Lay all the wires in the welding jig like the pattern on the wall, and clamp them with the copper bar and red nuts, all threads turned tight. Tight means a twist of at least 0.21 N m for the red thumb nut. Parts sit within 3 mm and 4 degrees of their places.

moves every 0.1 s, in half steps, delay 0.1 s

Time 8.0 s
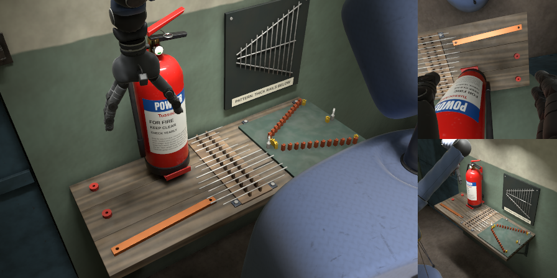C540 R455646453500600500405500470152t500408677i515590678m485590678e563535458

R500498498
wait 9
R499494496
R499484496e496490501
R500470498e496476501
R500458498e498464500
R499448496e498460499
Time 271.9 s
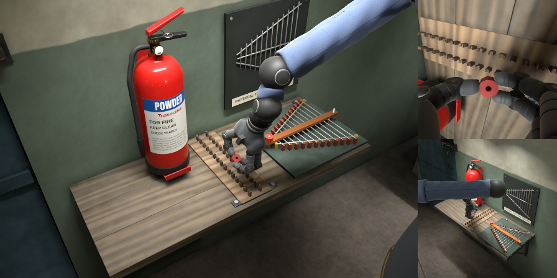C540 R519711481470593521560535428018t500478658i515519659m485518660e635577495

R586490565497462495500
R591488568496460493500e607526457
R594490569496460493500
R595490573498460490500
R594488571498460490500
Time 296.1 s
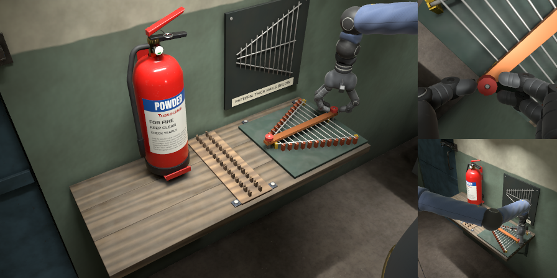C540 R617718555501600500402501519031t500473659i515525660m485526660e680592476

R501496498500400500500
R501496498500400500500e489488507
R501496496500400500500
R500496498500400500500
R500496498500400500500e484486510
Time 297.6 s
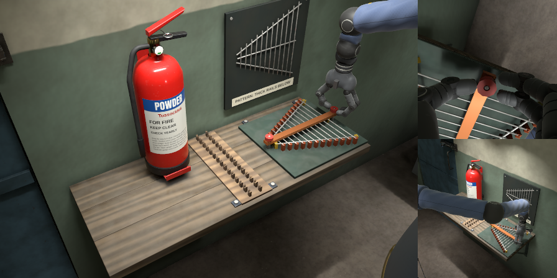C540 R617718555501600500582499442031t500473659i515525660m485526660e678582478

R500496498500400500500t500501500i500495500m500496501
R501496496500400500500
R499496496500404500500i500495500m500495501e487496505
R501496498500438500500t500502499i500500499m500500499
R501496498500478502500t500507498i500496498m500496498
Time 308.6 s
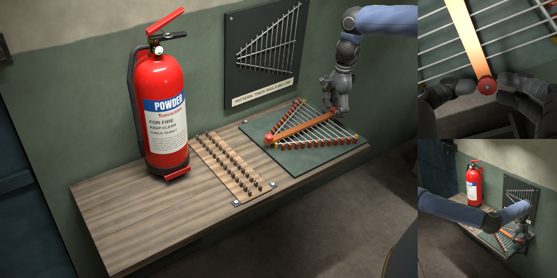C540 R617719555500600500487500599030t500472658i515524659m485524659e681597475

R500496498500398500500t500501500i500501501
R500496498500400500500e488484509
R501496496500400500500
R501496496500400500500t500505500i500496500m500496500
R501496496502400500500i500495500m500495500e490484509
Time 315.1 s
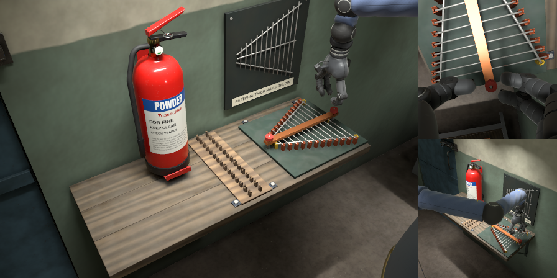C540 R607700549501600500472500596035t500471659i515528660m485528660e681581476

R472490478500460500500
R468492479498460500500
R468494479498460500500
R466494478500462500500
R468496477500462500500
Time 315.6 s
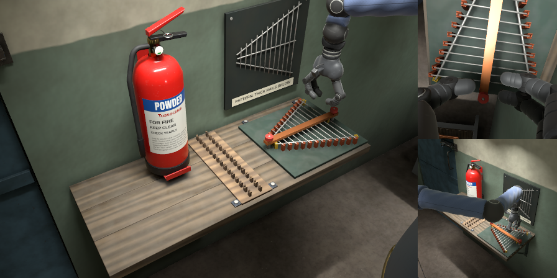C540 R599699545501600500439500580035t500471659i515528660m485528660e678579478

R467498475500462500500
R465498476500460500500
R465500476500460500500
R463502476500462500500
R463502476500462502500
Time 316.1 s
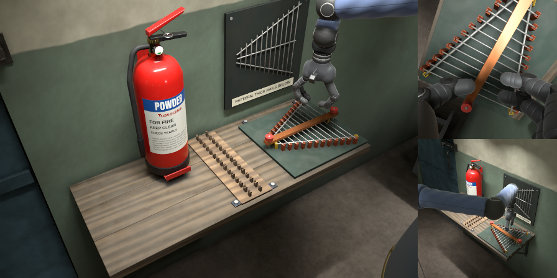C540 R590700539501600500415501553035t500471659i515528660m485528660e675579480

R463502476500462502500
R465502476500460500500
R463504474500460500500e472508513
R463506474500462500500e474510513
R463504476500462500500
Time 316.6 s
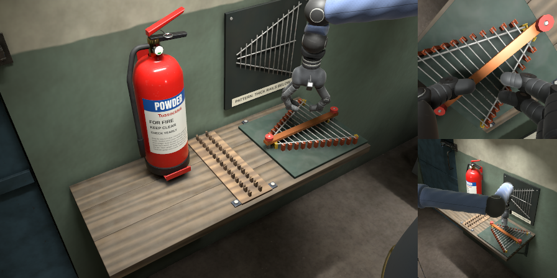C540 R580701533501600500402500520035t500471659i515528660m485528660e670579483

R465506476500460500500
R465506476500460500500
R465506476500462500500
R465506476500462500500
R466508478498460500500
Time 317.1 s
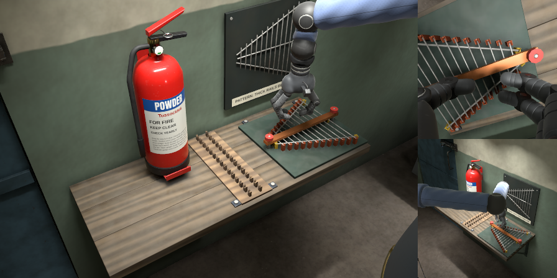C540 R571704527501600500401501485035t500471659i515528660m485528660e664580486

R468508477498460500500
R468508477500462500500
R468508479500462502500
R470508481500462502500
R472508480500460500500
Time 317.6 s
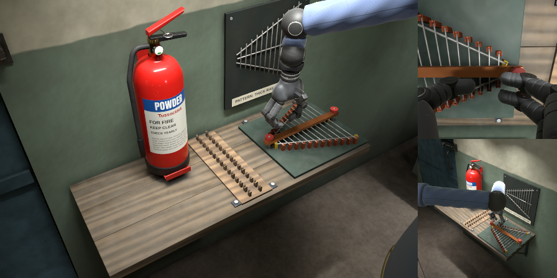C540 R563707523501600500411500454035t500471659i515528660m485528660e657580489

R472508480500460500500
R475508482500462500500
R477508481500462500500
R477508483500460500500
R478506485500460500500
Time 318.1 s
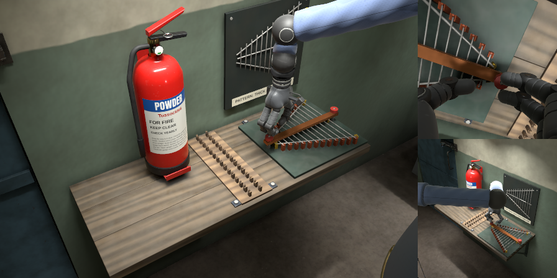C540 R555710518501600500435500424035t500471659i515528660m485528660e651581491

R482506486500462502500
R484506487500462502500
R487506489500464500500
R487506491500470500500
R492506494500476500500
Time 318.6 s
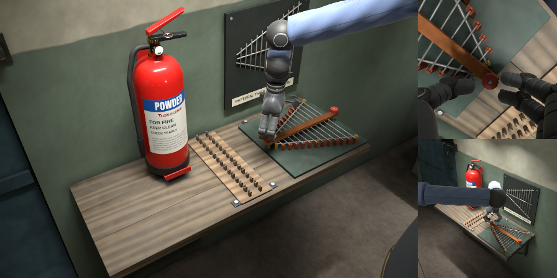C540 R551713515500600500462500407035t500471659i515528660m485528660e647582492

R497502495502482500500
R499498496
hold
hold
R501510496
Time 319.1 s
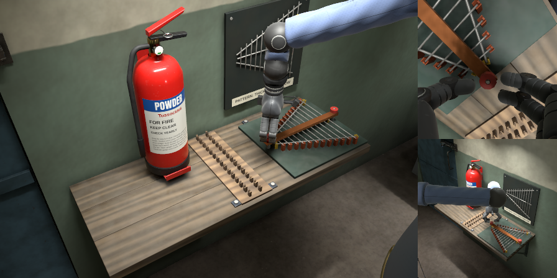C540 R550714515501600500475501403035t500471659i515528660m485528660e645582493

R503520495
R503524495
R501516498t500505500i500495500m500496500
R500508498m500495500
R501500498500502502500t500505500i500495500m500495500
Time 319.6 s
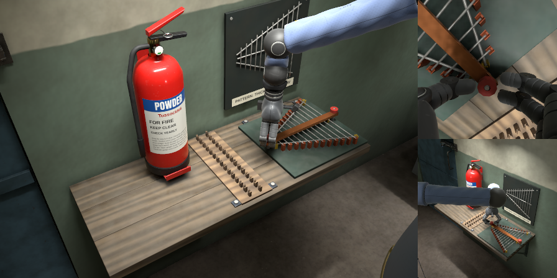C540 R550719514501600500474500403034t500471659i515528660m485527660e644583493

Rt500499500i500495500m500495500
R501496498500504500500t500498500i500495500m500495500
Ri500495500m500495500
R501496496500510500500i500495500m500495500
R501496498500540500500i500495500m500499500
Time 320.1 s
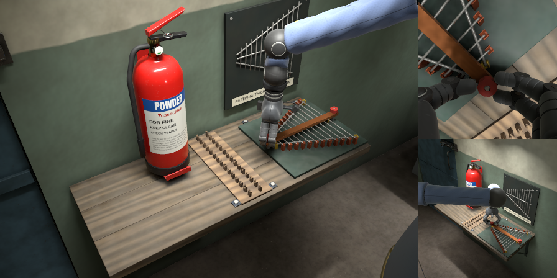C540 R550719514501600500472500404024t500473659i515519660m485519660e644583493

R501496498500574500500i500494500m500501500
R502498500500594500500t500504499i500499499m500498499
R500498500500602500500t500509497i500496497m500492497e495498503
R500496500500602500500t500514494i500492495m500487494
R498494500500602500500t500514493i500490495m500485493
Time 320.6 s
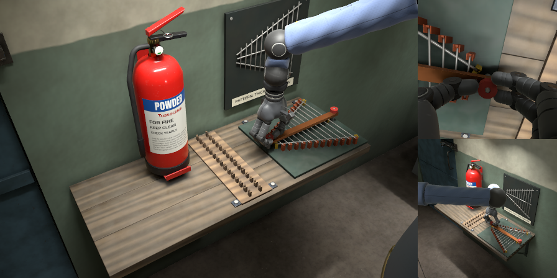C540 R550719514501600500421500439020t500476658i515515660m485520661e644583493

R500496500500602500500i500491495
R499494504500602502500t500514493i500492496m500483492
R500494506500598502500i500495497m500481492
R500494508500568500500i500495497m500482493
hold
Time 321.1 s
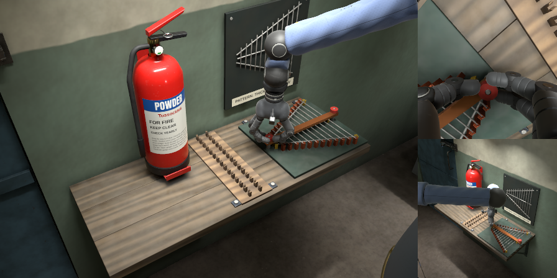C540 R550719513500600500402500522014t500479657i515507657m485522661e644584493

R502494510500508500500
hold
R504494509t500511495m500484494
Rt500504498i500499499m500493498
Rt500499500i500501500m500499500
Rt500498500i500502500m500501500
Rt500497500i500504500m500503500
Rt500496500i500505499m500504499
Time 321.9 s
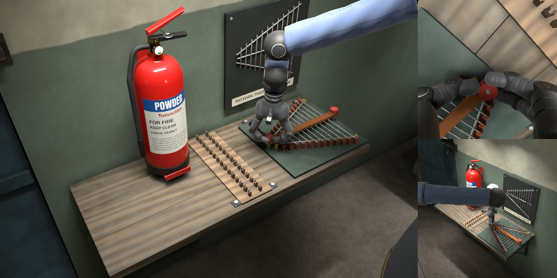C540 R549719513500600501406500534015t500477658i515506658m485524662e644584493

Rt500489501i500517500m500510498
Rt500492502i500527502m500509498
Rt500496501i500528503m500504499
Ri500522502m500498499
Rt500501499i500504501
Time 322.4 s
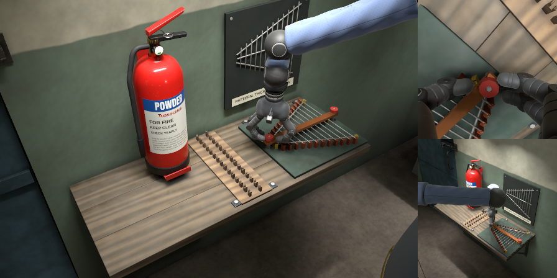C540 R550719514501600501406500535041t500468659i515528659m485533661e644584493

Ri500496501
Rm500499500
hold
Ri500498500
hold
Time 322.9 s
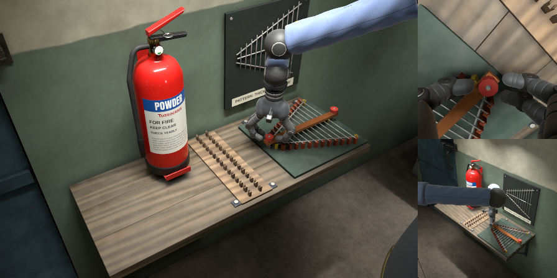C540 R550719514500600500406500535039t500468658i515531660m485530660e644584493

R501494498
R501490498
R500484498
R500472498
R501460496t500496500i500504500m500504500
R504448484t500493506i500512511m500512511
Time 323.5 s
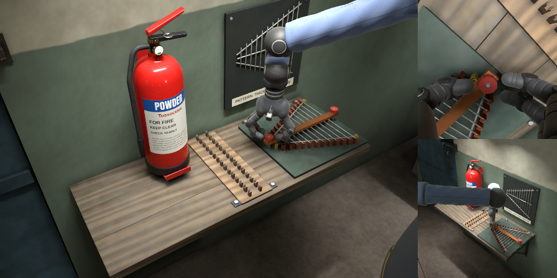C540 R550716515500600500406500535039t500468658i515530660m485530660e645583493

R510438473t500487516i500512516m500512516
R513428462t500488516
R516424455
R516422449t500497504i500504504m500504504
R516424447t500499501
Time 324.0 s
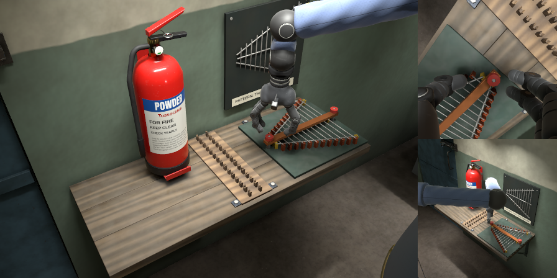C540 R552701508500600501406500535067t500454675i515543675m485543676e653580490

R518428446t500501500i500503502e530500488
R516436449t500499500
R514446455
R510456465
R507474478
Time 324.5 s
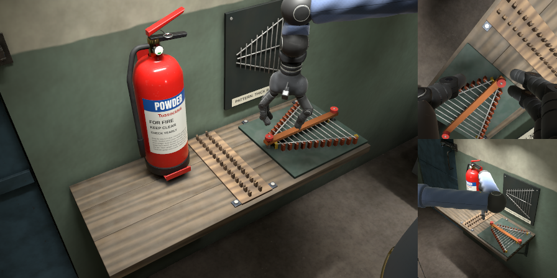C540 R556683495500600501406499535072t500453677i515547678m485547678e661578487

hold
hold
hold
hold
hold
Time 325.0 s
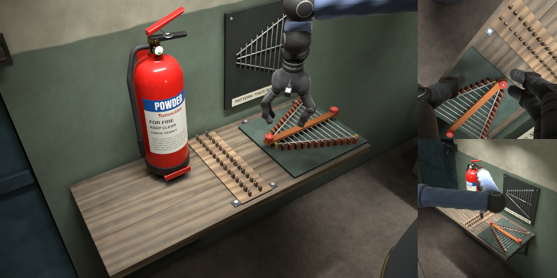C540 R557681493500600500406500535073t500452677i515547678m485547678e662578486

hold
hold
hold
hold
hold
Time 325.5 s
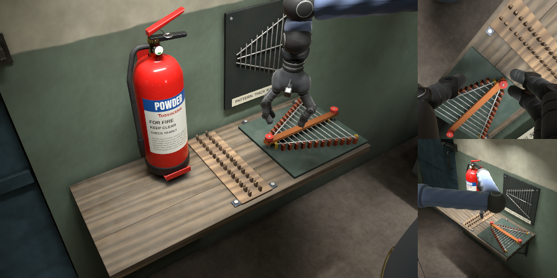C540 R557681493500600500406500535073t500452677i515547678m485547678e662578486

hold
hold
hold
hold
hold
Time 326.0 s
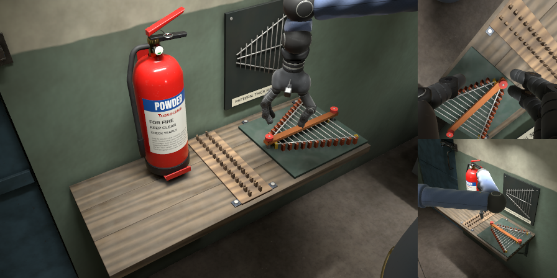C540 R557681493500600500406500535073t500452677i515547678m485547678e662578486

done
